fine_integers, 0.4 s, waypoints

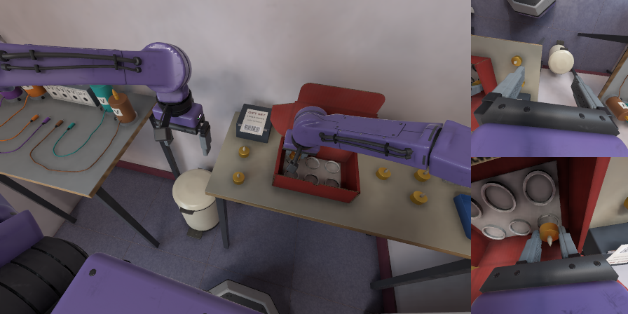R 594 -35 52, 36 1 -93, -4 100 0, 36. L 420 245 193, 0 0 -100, 0 100 0, 94. Base. Camera 121 22 621, 56 18 -81, 30 -95 0
59371,-3455,5162,-558,27702,34,3645,41989,24466,19302,1,-31408,-1,9400,0,0,0

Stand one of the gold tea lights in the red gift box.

59259,-3507,3129,-562,27675,62,3000,41946,24469,19309,-3,-31406,-7,9400,-1,1,-3
